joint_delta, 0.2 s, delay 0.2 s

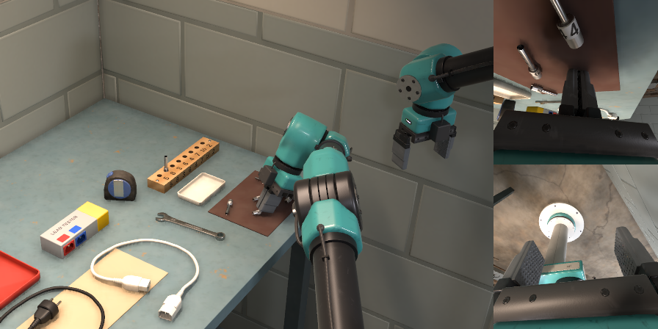R joints -10 18 110 -24 57 24, 541 -274 250, 0 0 -100, 0 -100 0, 94. L joints -27 84 39 -39 84 131, 779 -63 22, 0 43 -90, -100 0 0, 2. Camera -441 638 1047, 74 -39 -55, -44 -90 4

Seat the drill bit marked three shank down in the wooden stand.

L497491503498506491498
